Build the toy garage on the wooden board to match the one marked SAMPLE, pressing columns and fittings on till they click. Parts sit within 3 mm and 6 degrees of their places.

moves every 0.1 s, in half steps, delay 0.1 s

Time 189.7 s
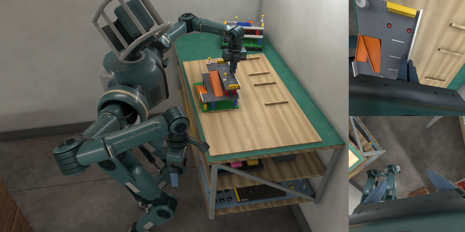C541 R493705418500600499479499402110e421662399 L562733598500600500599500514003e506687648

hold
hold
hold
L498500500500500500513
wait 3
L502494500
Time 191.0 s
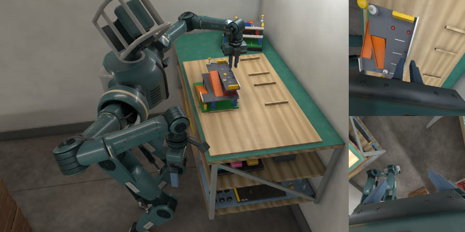C541 R493705418500600499479499402110e421662399 L562723601500600500598500518016e506685649

L477514608500436500504
L476538617500428500500
L476544617500426502500
L474544617502424502500e434504518
L474542615502424500500e441506515
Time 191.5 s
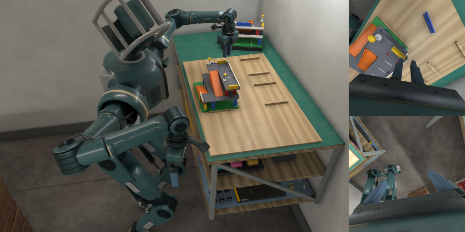C541 R493705419500600499479499402110e421663399 L557725628500600499572501570020e488685656

L476546613502428500500e449504511
L477552608502432500500e461500508
L482568585502446500500e475500506
L486580559502462500500e486500504
L492576529500480500500e496500501
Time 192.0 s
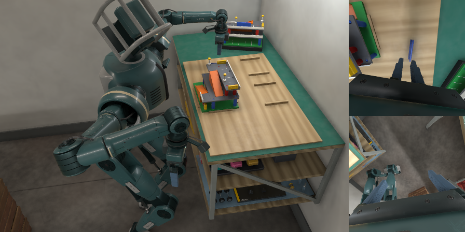C541 R493705419500600499479499402110e422663399 L551739657500600500516501599020e476685659

L497562508e502500500
L500534500e502502502
L502512500
hold
hold
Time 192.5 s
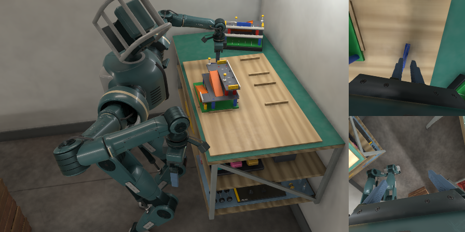C541 R493705419500600499479499402110e422663399 L551752661500600499507501600020e476686659

hold
L501516494502500500500
L503534490
L503538492
L499530496500500500480
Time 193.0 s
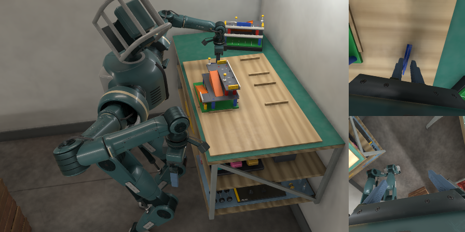C541 R493705419500600499479499402110e422663399 L551757659500600500507500600020e477686659

L500516500
hold
L500500500
hold
hold
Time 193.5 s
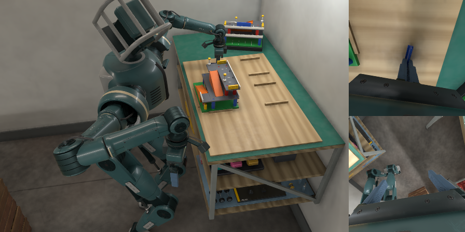C541 R493705419500600499479499402110e422663399 L551760659500600500507500600003e478686658

L500496500
L500472500
L502442498
L503412493500492500500
L504396485500478500500
L506396461500458500500
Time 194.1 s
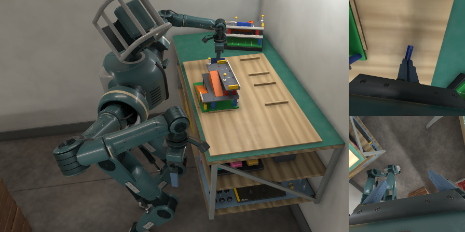C541 R493705419500600499479499402110e422663399 L551749658500600500505500600002e476685659

L511406436500442500500
L516422415500430500500
L518436402500422500500
L517444396500420500500
L517444396498418500500
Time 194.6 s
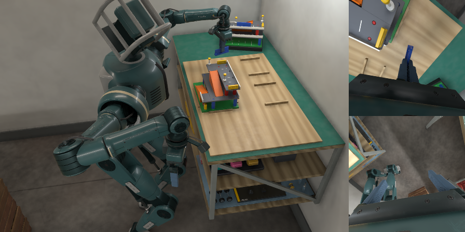C541 R493705419500600499479499402110e422663399 L554725641500600501453499588002e482685658

L518446398498418500500
Re500500500 L518446398500418500500e568488478
L517446396500418500500
L517448396500420498500
L516478399500428500500
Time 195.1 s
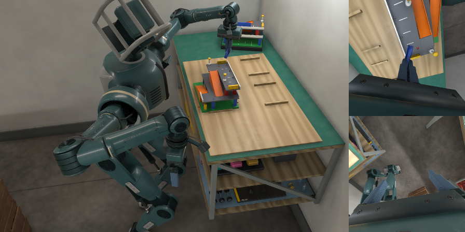C541 R493705419500600499479499402110e422663399 L557710614500600501405500532002e499683652

L515510407500438500500
L510552440498458500500
L503582477498480500500
L500582500
L500562502500498498500
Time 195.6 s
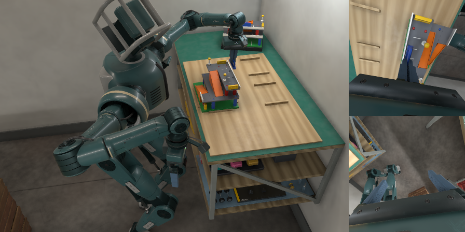C541 R493705418500600499479499402110e422663399 L560717595499600501401499487002e510683646

L500536500
L498516500
hold
hold
hold
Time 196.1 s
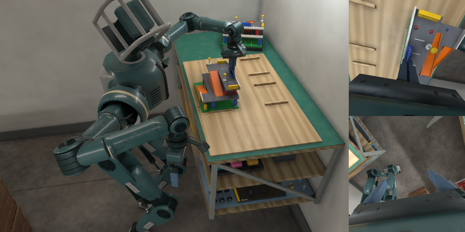C541 R493705419500600499479499402110e422663399 L560726595500600500401500486002e508686647

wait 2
L500502502
L500506502
L500510500
L500512500
L500514500
L500516500
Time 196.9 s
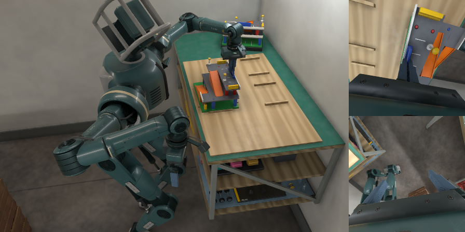C541 R493705419500600499479499402110e422663399 L560728595500600500401500486002e508686647

hold
L500506500
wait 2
L500514500
L500520500
L500522502
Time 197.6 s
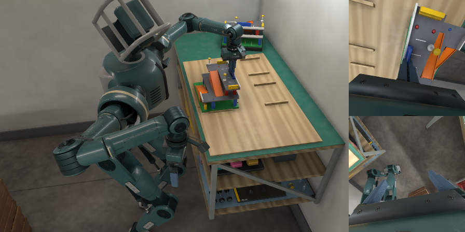C541 R493705418500600499479499402110e422663399 L560729595501600500401501486002e507686648

L500524502
hold
L500520500
L500508500
L500496500
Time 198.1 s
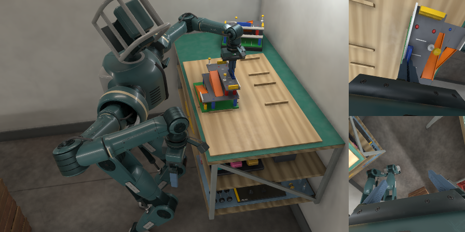C541 R493705418500600499479500402110e422663399 L560729595501600500401501486003e507687648

L500494500
hold
hold
hold
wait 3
L500502500
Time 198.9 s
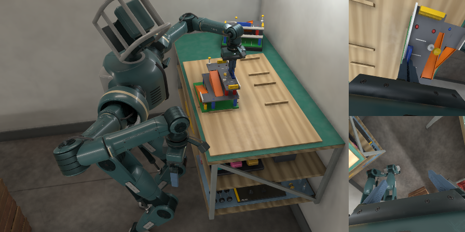C541 R493705419500600499479499402110e422663399 L560729595500600500401500486002e508686648

L500506500500500500513
hold
hold
hold
L500496502
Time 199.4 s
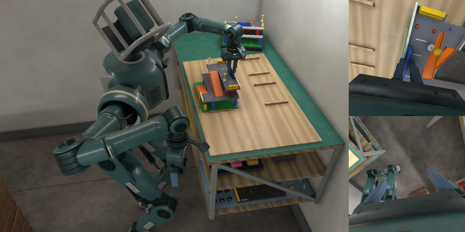C541 R493705419500600499479499402110e422663399 L560729595500600500401500486015e507687648

L499470506
L492442515
L475438550
L454452587
L443466609
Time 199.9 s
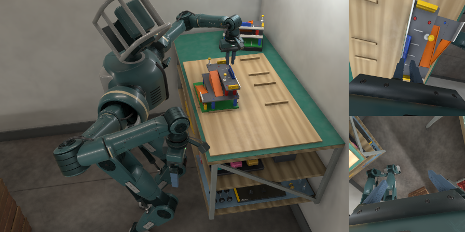C541 R493705418500600499479500402110e422663399 L556719603501600501401501486015e504685650

L441474612500500502540
L442476614500500502540
L442476614500500502540
Re500500500 L442476614500500500533e417512512
Re500500500 L439478612e420506506
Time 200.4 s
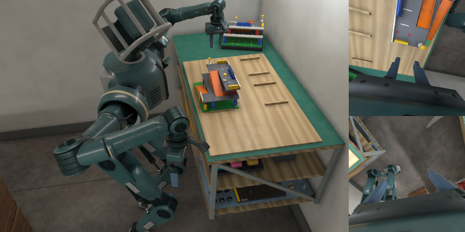C541 R493705419500600499479499402110e422663399 L541711633500600500401500486041e479685658

Re500500500 L440480614e421488501
L441480612e422464495
L446478603e432454492
L452480590e448452489
L464484570e462458489
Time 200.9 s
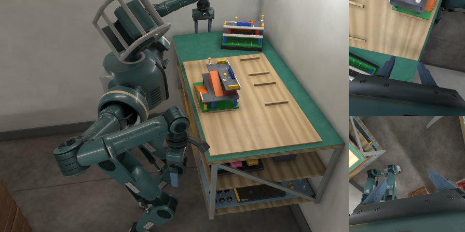C541 R493705419500600499479499402110e422663399 L527706662500600500401500486060e458680659

L475490550e477468491
L488496526e491482495
hold
L500500500
hold
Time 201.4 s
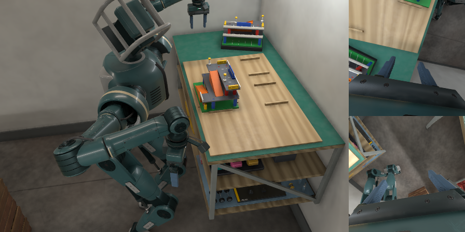C541 R493705419500600499479499402110e422663399 L522704671500600500401500487060e452673657

hold
hold
hold
hold
hold
